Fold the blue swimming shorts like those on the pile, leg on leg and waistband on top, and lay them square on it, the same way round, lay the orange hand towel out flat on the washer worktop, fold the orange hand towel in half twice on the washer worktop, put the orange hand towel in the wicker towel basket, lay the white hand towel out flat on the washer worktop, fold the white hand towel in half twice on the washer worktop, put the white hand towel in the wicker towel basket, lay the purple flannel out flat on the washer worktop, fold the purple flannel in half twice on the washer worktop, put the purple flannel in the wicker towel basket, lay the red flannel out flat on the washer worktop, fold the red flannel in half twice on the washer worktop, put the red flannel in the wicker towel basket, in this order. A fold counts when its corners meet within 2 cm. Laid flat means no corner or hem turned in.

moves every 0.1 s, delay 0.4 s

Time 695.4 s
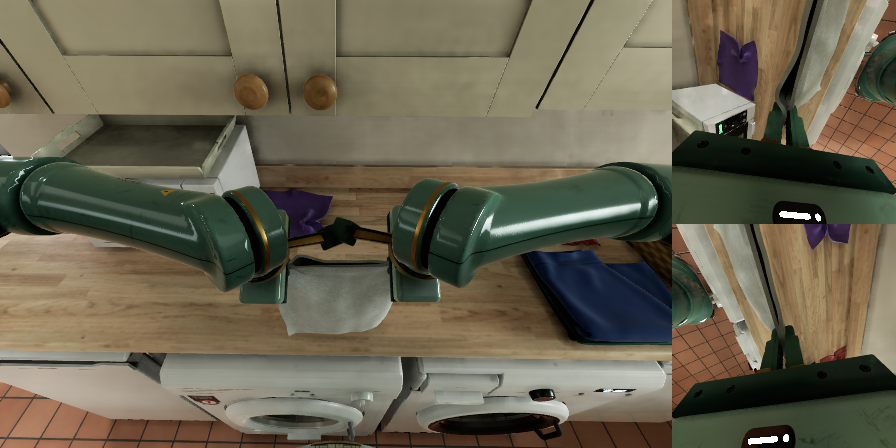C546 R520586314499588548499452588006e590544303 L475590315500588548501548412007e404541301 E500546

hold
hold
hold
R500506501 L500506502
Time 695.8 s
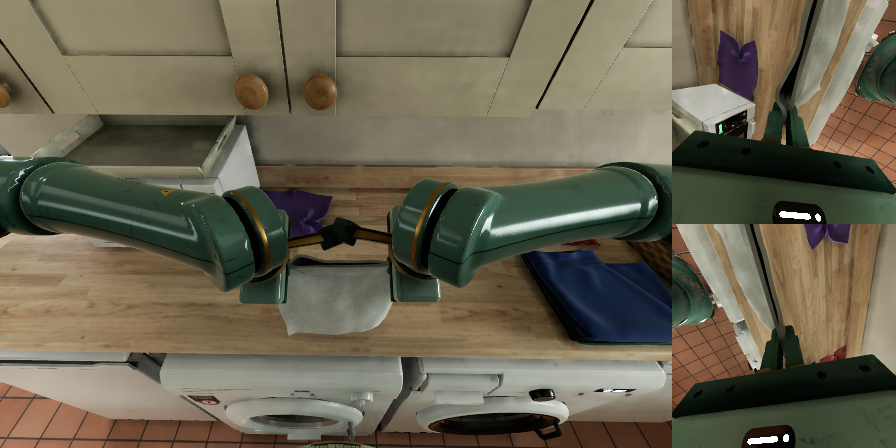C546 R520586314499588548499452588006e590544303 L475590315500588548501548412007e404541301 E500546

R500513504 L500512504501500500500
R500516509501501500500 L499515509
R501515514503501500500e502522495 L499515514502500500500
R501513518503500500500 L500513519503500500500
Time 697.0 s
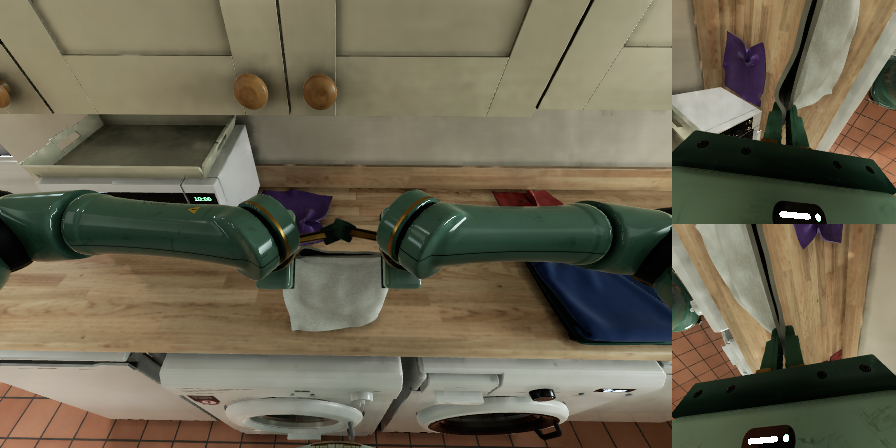C546 R520597329500585553499447585006e591558299 L475601330499585553501553415007e403553298 E500546

R500512522503500500500 L500512522503501499500
R500513520503500500500 L500513521503500500500
R500514520503500500500 L500513520504500500500
R501514519504500501500 L500514519504500500500
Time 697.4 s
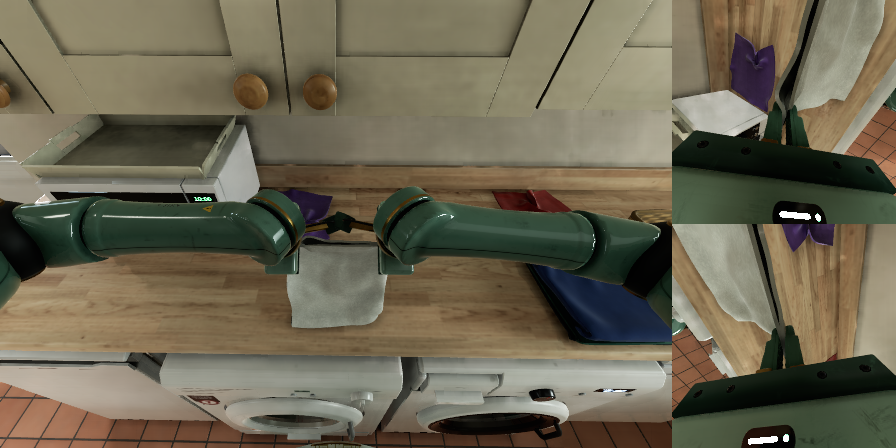C546 R520602339500582557499443582006e590562298 L475605340499582557501557418007e404557298 E500546

R500515518 L500514519503500500500
R500515518503499500500 L500515518503500500500
R500517517503499500500 L500516517503500499500
R500517516504500500500 L501517517503500499500
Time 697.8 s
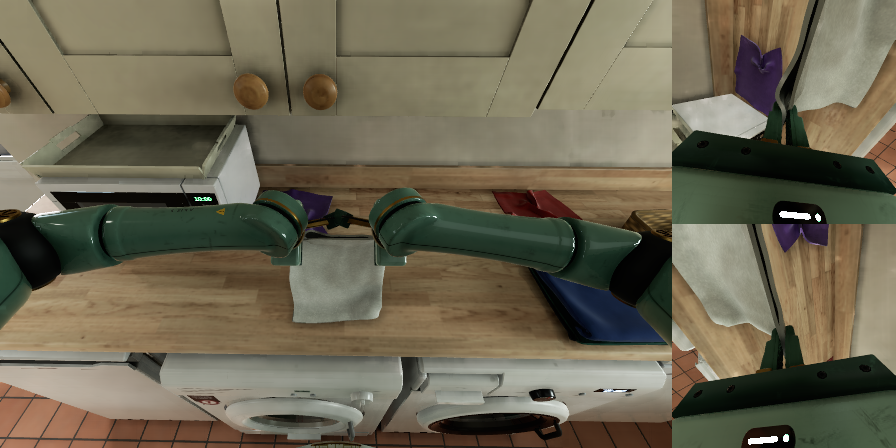C546 R520608348500580559499441580006e589566297 L474611349499580560500560420007e406561297 E500546

R501517516 L501518516503500500500
R501518515503500500500 L500518515503500500500
R500519515503500500500 L500518515503501500500
R500519514503500500500 L500519514503501500500
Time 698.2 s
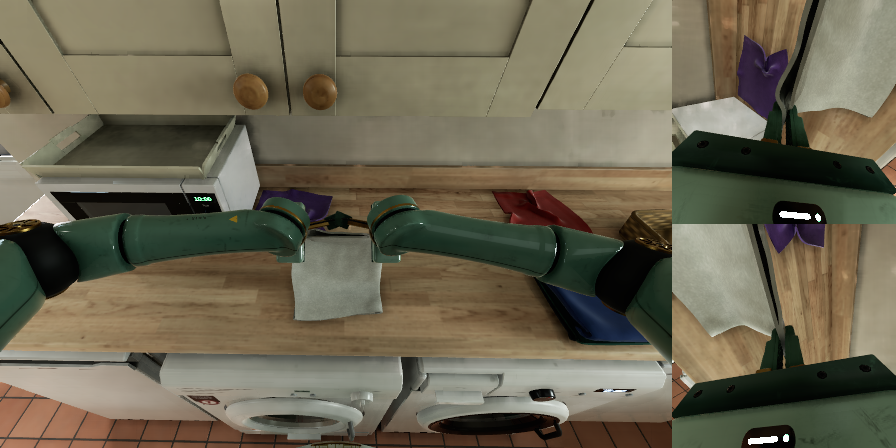C546 R519615356499578562499438578006e586569297 L474618357499578563501563422007e408564297 E500546

R500519513503500501500 L500519513503500500500
R500517511503500500500 L501516512503500500500
R501514509503500500500 L500514510503500499500
R500511506 L500510507
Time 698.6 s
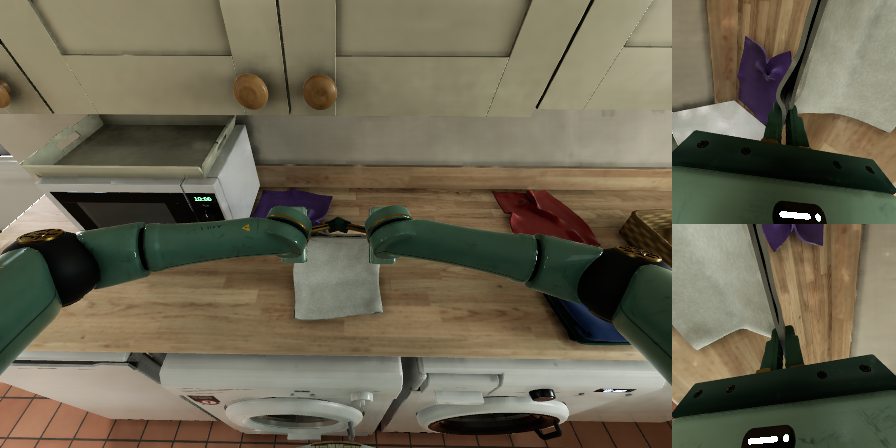C546 R519623363500576565499435576006e583572296 L474626364499576565500565424007e412568297 E500546

R500508504502499500500 L500507504502500500500
L500504502
hold
R500499500
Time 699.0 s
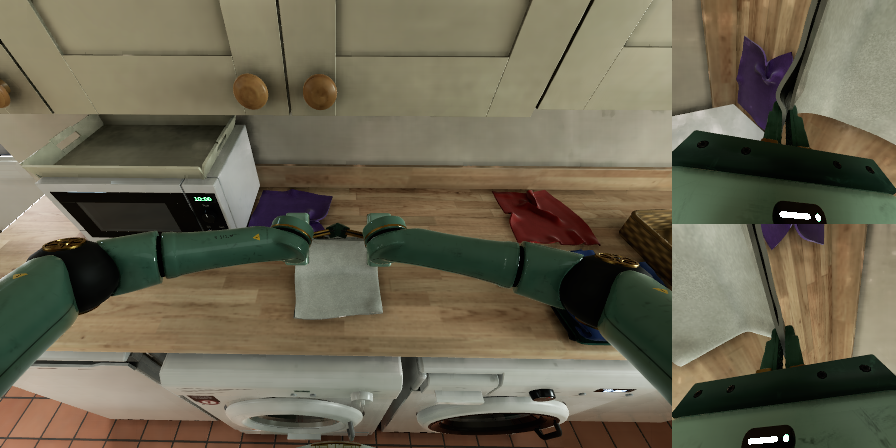C546 R519630367500574567499433574006e581574296 L474633368500574568500568426007e415571297 E500546

hold
hold
hold
hold
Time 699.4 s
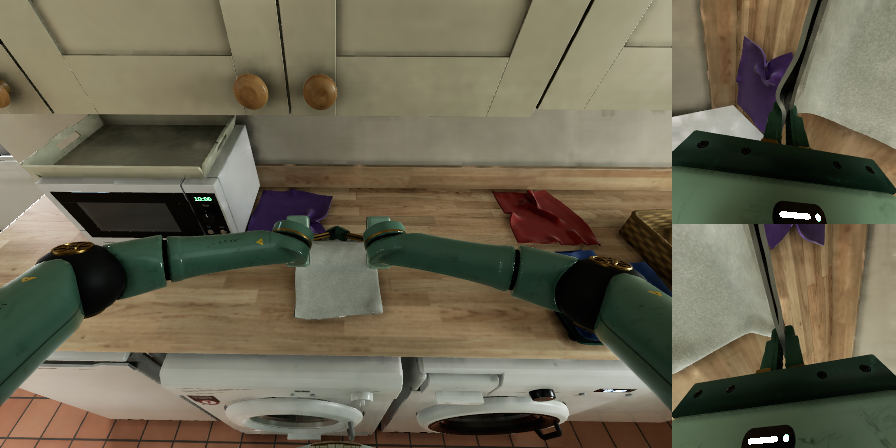C546 R519632368499573569499431573006e580575296 L474635369499573569500569427007e416572296 E500546

R500501494501500500500 L500501494501500500500
R500503489502500500500 L500502488502500500500
R500506485503500500500 L500504483503500500500
R500508482504500500500 L499506481504500500500
R500509480504500500500 L499508480504500500500
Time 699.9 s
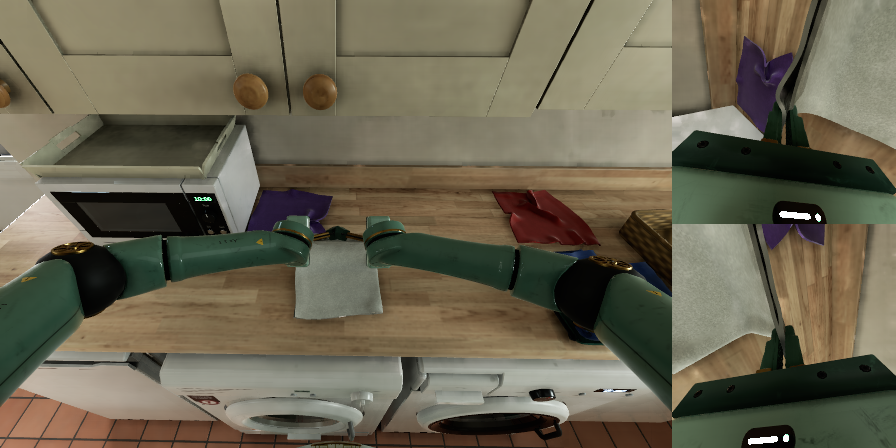C546 R519632367499573569499431573006e580575295 L474635369500572569500569428007e416572296 E500546

R500509481504500500500 L500508481504500500500
R500510482504500500500 L500509481504500500500e496508492
R500511481504500500500 L500510481504500500500
R500512481504500500500 L500510481504500500500
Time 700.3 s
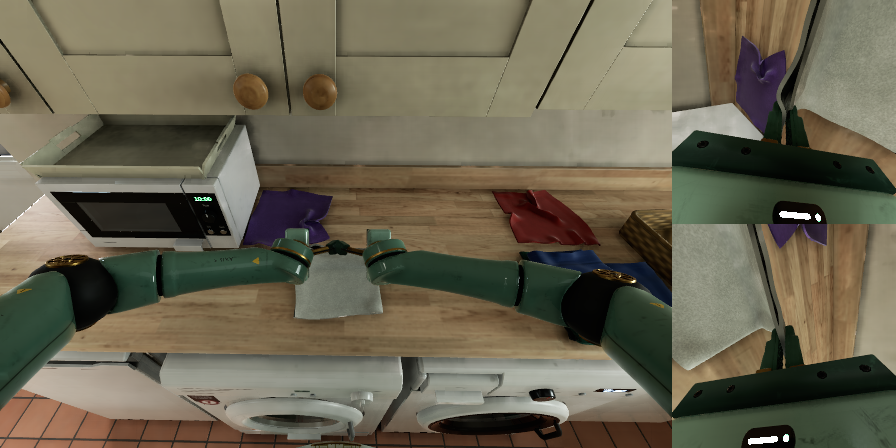C546 R519636360499569572499428569006e583580292 L474638361500569572500572431007e413576293 E500546

R500512482504500500500 L499512481503499500500
R500513484503500500500 L499512483503499500500
R500513484503500500500e500508493 L500512484503500500500
R500512486503500500500 L500512485503500500500
